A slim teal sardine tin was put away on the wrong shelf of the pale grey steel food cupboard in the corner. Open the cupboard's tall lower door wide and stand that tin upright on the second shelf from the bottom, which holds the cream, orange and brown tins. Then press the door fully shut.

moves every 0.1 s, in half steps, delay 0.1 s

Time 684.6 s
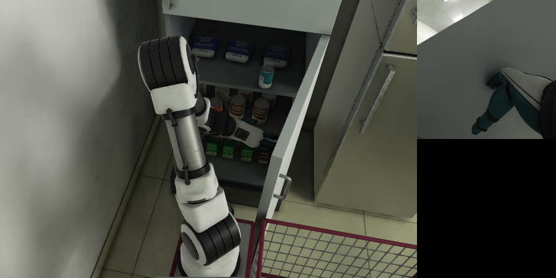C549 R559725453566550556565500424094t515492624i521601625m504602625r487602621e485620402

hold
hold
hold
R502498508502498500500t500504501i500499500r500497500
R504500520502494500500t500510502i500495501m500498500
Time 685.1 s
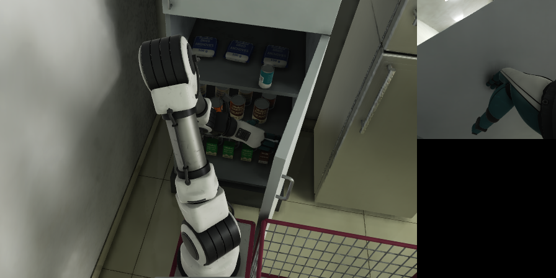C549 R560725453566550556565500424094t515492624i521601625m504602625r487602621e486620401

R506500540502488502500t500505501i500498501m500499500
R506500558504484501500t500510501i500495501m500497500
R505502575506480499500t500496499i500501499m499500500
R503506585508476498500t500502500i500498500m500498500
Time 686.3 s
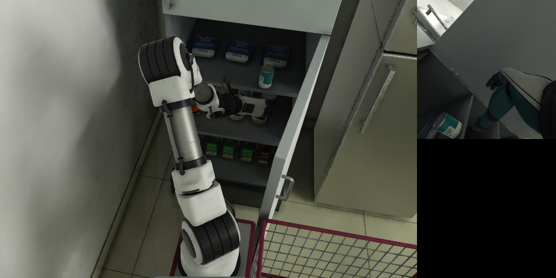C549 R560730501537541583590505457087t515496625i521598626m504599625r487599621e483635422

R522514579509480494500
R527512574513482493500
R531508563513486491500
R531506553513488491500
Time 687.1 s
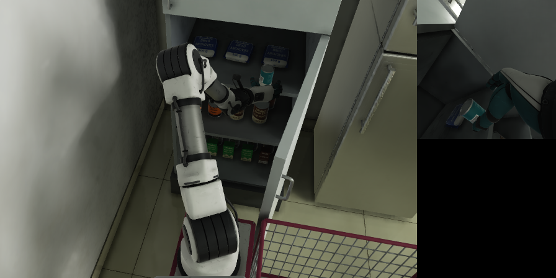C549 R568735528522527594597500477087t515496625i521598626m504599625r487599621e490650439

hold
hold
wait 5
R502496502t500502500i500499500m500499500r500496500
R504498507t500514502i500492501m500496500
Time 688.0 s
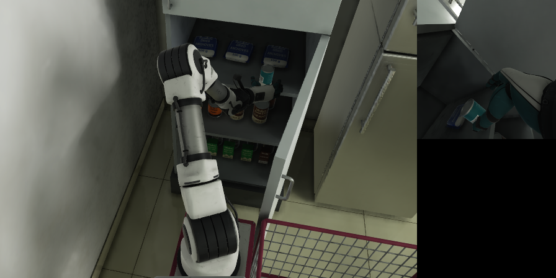C549 R569735528522526594597500478087t515496625i521598626m504599625r487599621e491651439

R506504517t500504501i500498501m500499500
R509508523t500515501i500491501m500495500
R510510529t500496499i500501499m500499500
R511510533t500508500i500495500m500496500
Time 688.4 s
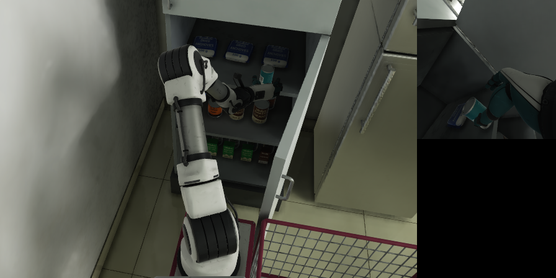C549 R569736532522526594597500478074t515505626i521593627m504596625r487595621e491653441

R511510536t500491498i500504499m500501500
R511510534t500501500i500499500m500498500
R511510534t500492499i500504499m500501500
R511510534t500495499
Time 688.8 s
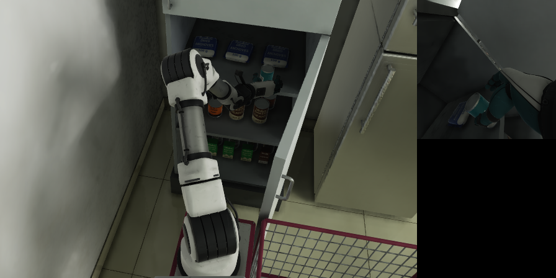C549 R571739540522526594597500478074t515504625i521592626m504594625r487595621e492659445

R510508531
R509506527
R506504517
R504502509
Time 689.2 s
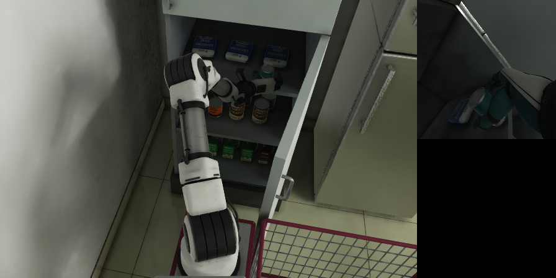C549 R573741547522526594597500478080t515499624i521594625m504594625r487595621e494665448

R503498504
hold
hold
Rt500505500i500495500m500495500r500494500
hold
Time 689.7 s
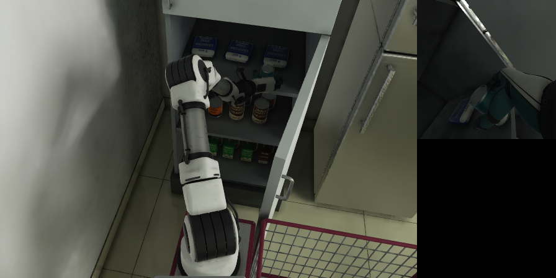C549 R573742549522526594597500478080t515499624i521594625m504594625r487595621e494667449

Rt500505500i500495500m500495500r500494500
Rt500505500i500495500m500495500r500494500
Rt500505500i500494500m500495500r500494500
Rt500505500i500495500m500495500r500495500
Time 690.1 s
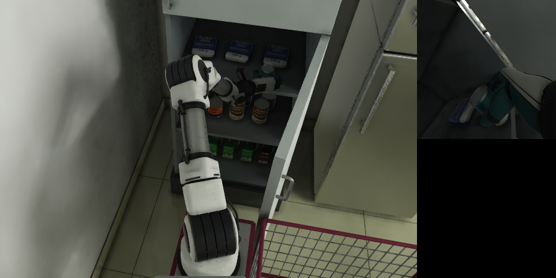C549 R573742549522526594597500478068t515505624i521588625m504588625r487588621e494667449

Rt500505500i500495500m500495500r500495500
Rt500505500i500495500m500495500r500495500
Rt500505500i500495500m500495500r500495500
Rt500504500i500495500m500495500r500495500
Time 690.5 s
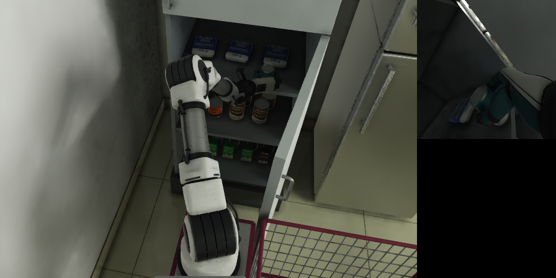C549 R573742549522526594597500478055t515511624i521581625m504581626r488581621e494667449

Rt500504500i500495500m500495500r500495500
Rt500499500i500495500m500500499r500500501
Rt501513499i500494500m500497499r500499500
Rt502527495i500488498m500493498r500497499
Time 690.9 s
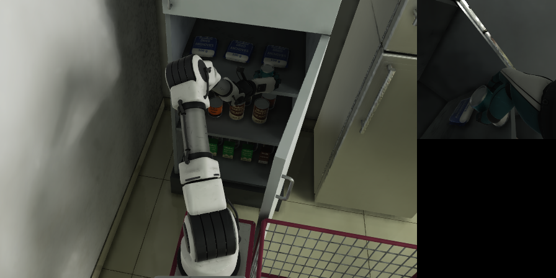C549 R574742549522526594597500478051t515512624i521576625m504578625r487578622e494667449

Rt503538490i499482496m500490498r500494499
hold
Rt502537490i499479495m500487498
R502492498t502536490m500487497
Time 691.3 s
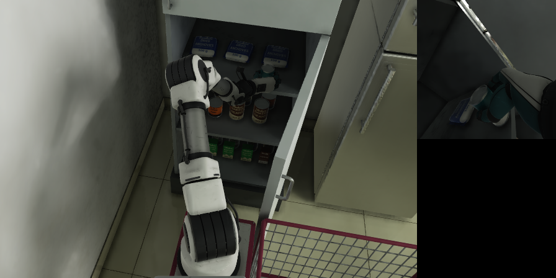C549 R573742549522526594597500478047t516515624i521576626m504578625r487577622e494667449

R502488498
R502484498
R502482498
R502484498
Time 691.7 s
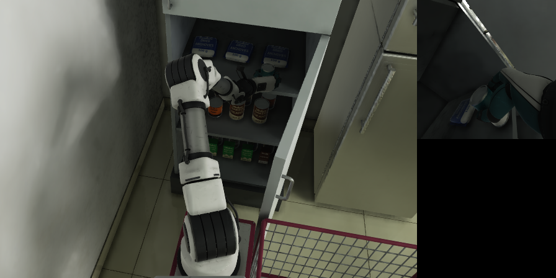C549 R574740549522527594597500478047t516515624i520576625m504577625r487576622e494666449

R502486498
R502490498
hold
Rt501537489m501488497r501495499
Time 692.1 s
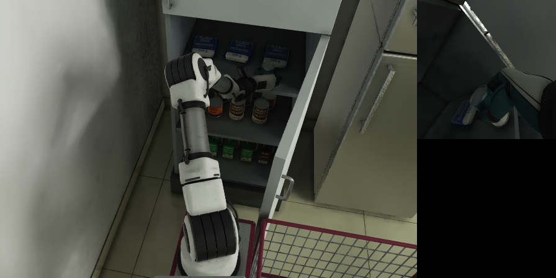C549 R574739549522526594597500478047t516515624i520576625m504577625r487576622e494664448

hold
R501496496
R500494490
R496494480
R493494465
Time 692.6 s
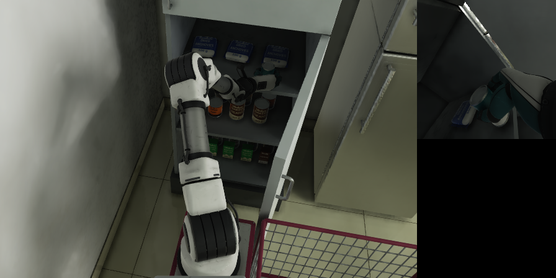C549 R573738548522526594597500478046t515515624i521576625m504577625r487577622e494664448

R490494451
R487492437
R486496429
R489498433
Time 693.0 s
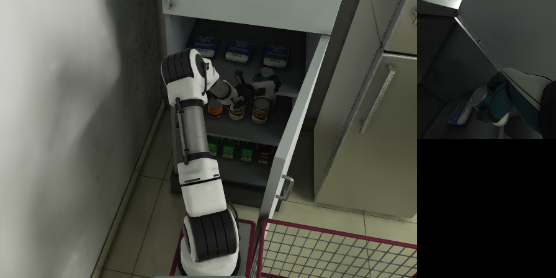C549 R571738537521526594597500478046t515515624i521576625m504577625r487577622e492658444

R487506435500498498500
R488526449500496498500
R490546461500496500500
R491568477500494502500t500537489
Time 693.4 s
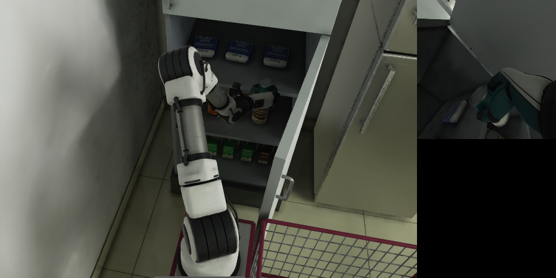C549 R568742525520527594598499480046t515515624i521576625m504577625r487577622e491654441

R491586487500490502500
R492596491500490500500
R493594493500490500500
R491594496500490500500
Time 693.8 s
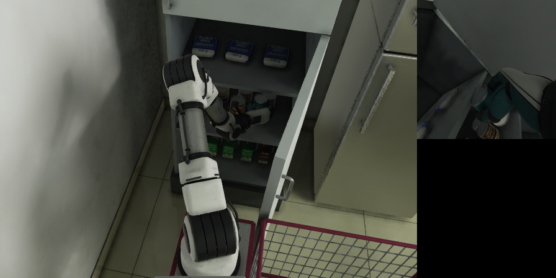C549 R566761522514527595599500486046t514515624i521576625m504577625r487577622e493666449

R493596495500490500500
R494594499498490500500
R494596501496490501500
R495592505496490501500
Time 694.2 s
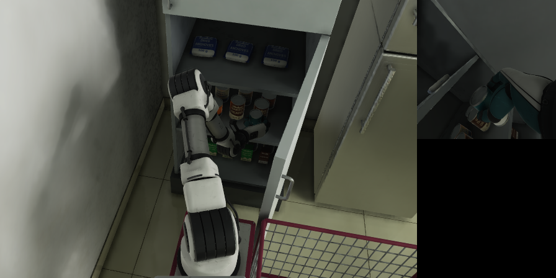C549 R563783523507527596600500493046t514515624i521576625m504577625r487577622e495684456

R495592505496490501500
R496588509496492501500
R496584513496492501500
R500566520496494501500
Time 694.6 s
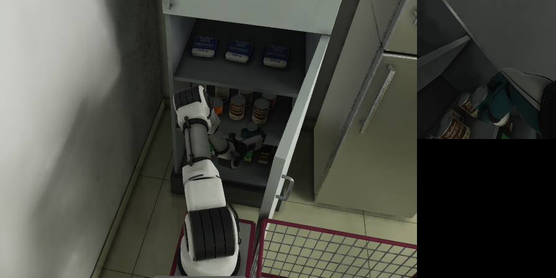C549 R562803525500530595600500500046t514515624i521576625m504577625r487577622e498702460

R502550532498494500500
R503530544
R507518554
R508510558498500500500
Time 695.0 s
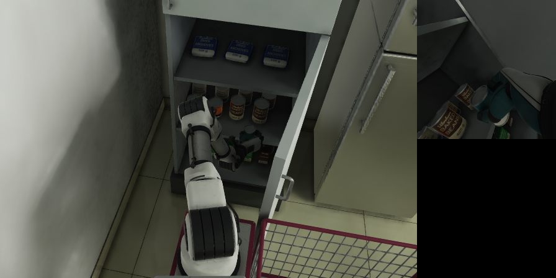C549 R562814533497531595600500503046t514515624i521576625m504577625r487577622e501714460

R510508559
R508508558t503537489
R508506558
R506506552
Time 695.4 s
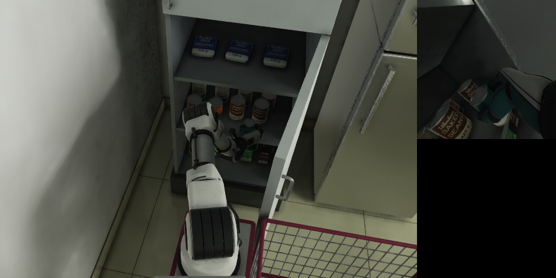C549 R563817546497532595600500503046t514515624i521576625m504577625r487577622e504720460

R507504545
R504504530
R504500520
R504498507
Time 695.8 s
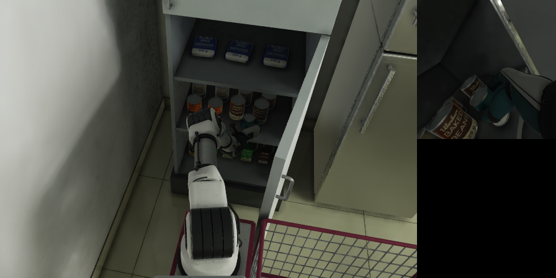C549 R564819555497532595600500503046t515515624i521576625m504577625r487577622e507727460

hold
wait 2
R500498498
R500500498
R502502498
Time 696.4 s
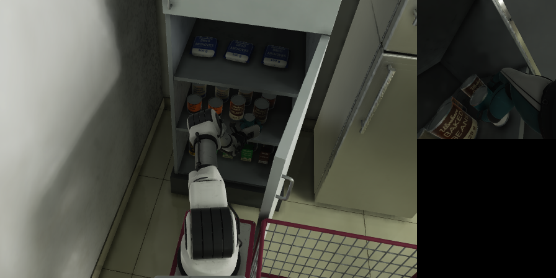C549 R564819556497532595600500503046t515515624i521576625m504577625r487577622e508728460

R502502500
R502504498
R502504498
R502504498
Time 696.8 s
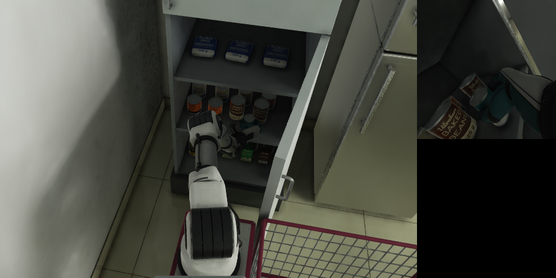C549 R565821556497532595600500503046t515515624i521576625m504577625r487577622e508729459

R500502498
R500502498
R500502498
R502496498
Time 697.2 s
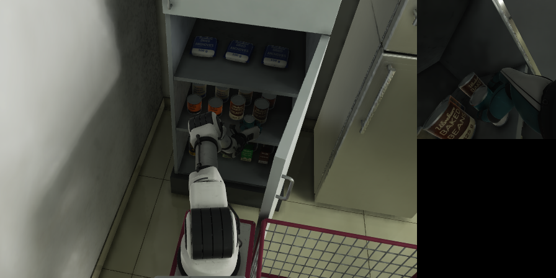C549 R565822556497532595600500503046t515515624i521576625m504577625r487577622e509731459

hold
hold
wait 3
Rt500533492i500481496m500489498r500496500
Rt500515498i500491499m500495499r500498500
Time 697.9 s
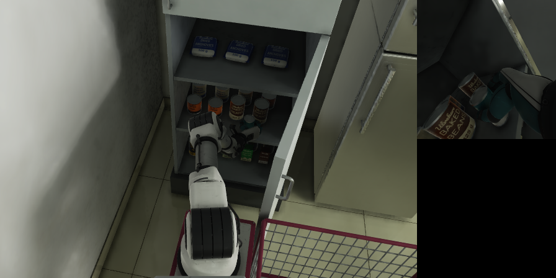C549 R565822556497532595600500503046t516515624i521576625m504577625r487577622e509730459

Rt500499500i500501500m500501500r500501500
Rt500498500i500503500m500503500r500503500
Rt500496500i500505500m500504500r500505500
Rt501489500i500513500m500512500r500512500
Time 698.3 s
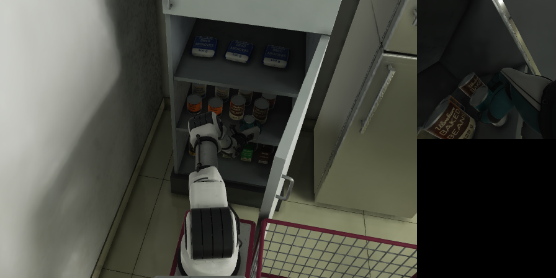C549 R565822556497532595600500503051t515512625i521578626m504579626r487578622e509730459

R500496498t500482499i500517500m500516500r500516500
Rt500488499i500512499m500512499
Rt500495499
Rt500501500i500501500m500501500
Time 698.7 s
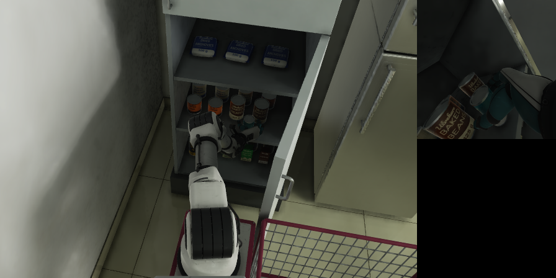C549 R564822556497532595600500503082t515497624i521594626m504594626r487594622e509730459

hold
R501496494
R502492487
R502488477
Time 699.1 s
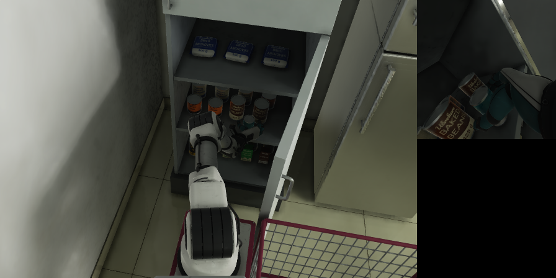C549 R564822555497532595600500503082t515498624i521595626m504595626r487596622e509730459

R501486465
R501480455
R504476448
R503474442
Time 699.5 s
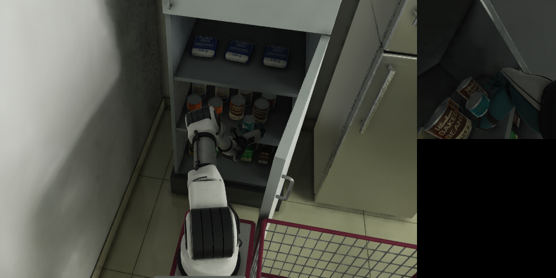C549 R565819547497532595600500503082t515498624i521595626m504595626r487596622e507725460

R502474438
R502476449
R502482467
R502490481
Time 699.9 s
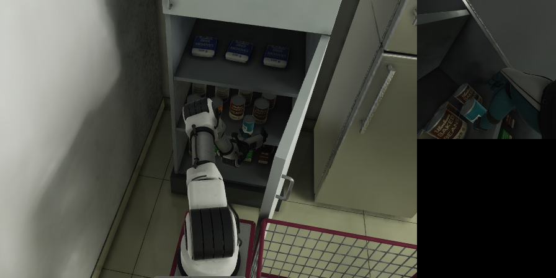C549 R565814536497532595600500503082t515498624i521595626m504595626r487596622e505716461

R500494492
hold
hold
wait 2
R503490495500504498500t500498501i500502500m500502500r500502500
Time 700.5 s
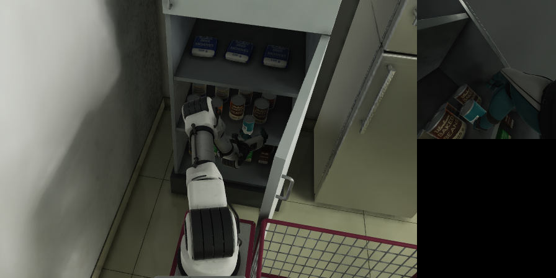C549 R565814535497532595600500503082t515498624i521595626m504595626r487596622e504715461

R504480491500508498500
R505462485497512496500t500499500i500501500
R506446480495516495500
R506426478494520491500
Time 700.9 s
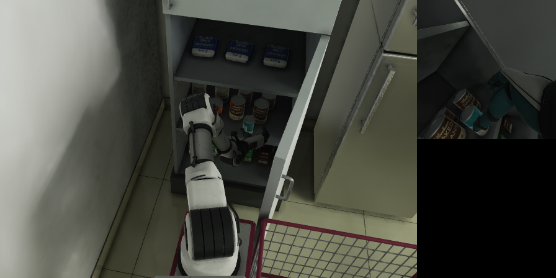C549 R566808533504533594600498497085t515497625i521597626m504597626r487597622e502711460

R505410474492522489500
R503394473489524488500
R501384473487524488500
R495378476485520487500
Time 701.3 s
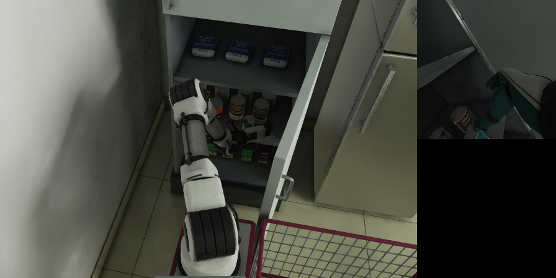C549 R568789527522539590598489481085t515497624i521597626m504597626r487598622e495695458

R493378477485516487500
R491378477485514487500
R491376477485514489500
R489376476487512488500
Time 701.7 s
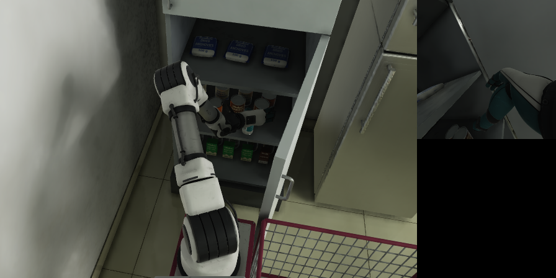C549 R566764522536545582593477472085t515497624i521597626m504597626r487598622e486673450

R489376474487508488500
R490374471485508489500
R491376467485508489500
R493382465488506490500
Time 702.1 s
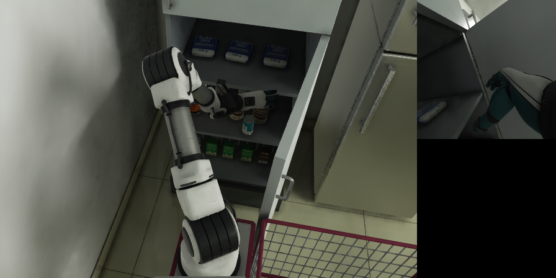C549 R564738516545550574589467469085t515497624i521597626m504597626r487598622e481653438

R494382462490506492500
R495382456488506492500
R496384452488506492500
R500386447489504494500
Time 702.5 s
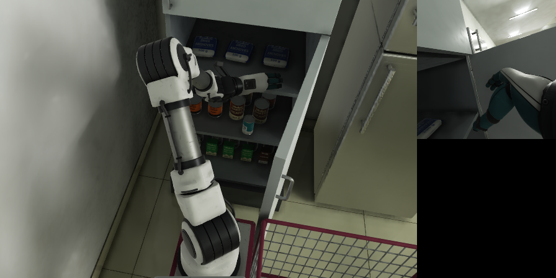C549 R563713507551554567585458469085t515497624i521597626m504597626r487598622e481635422

R501392443489504494500
R503390436489504496500
R505394432489504498500
R510398427490504500500
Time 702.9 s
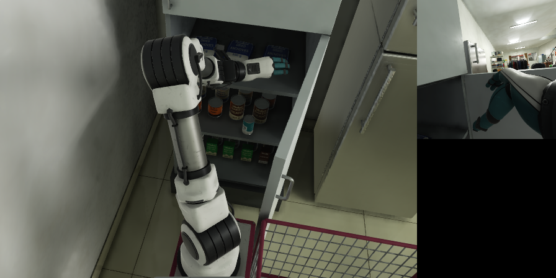C549 R563690495554557561583453471085t515497624i521597626m504597626r487598622e487619401

R513406424490504502500
R520408416488504502500
R523416412489502504500
R529428411487498509500
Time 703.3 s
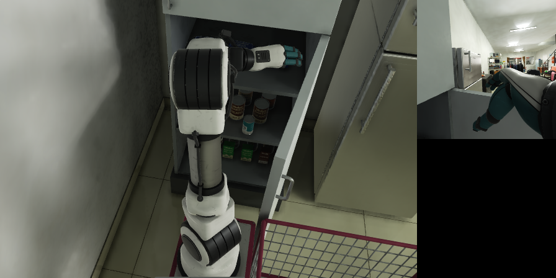C549 R566671477555563555583451473085t515497624i521597626m504597626r487598622e502608375

R536436407488498511500
R543448401486496513500
R550462402485494517500e587522374
R559480400486492519500e579534376
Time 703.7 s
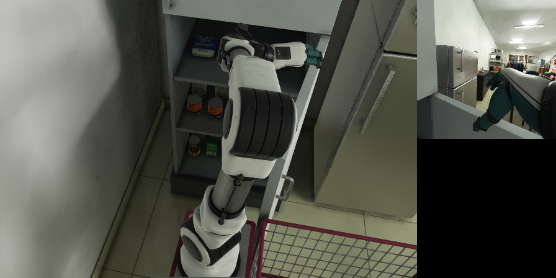C549 R574659457548573549588456480085t515497624i521597626m504597626r487598622e525607347

R562500404484488522500
R564524412483484526500
R565542418481480528500
R554562434481476528500
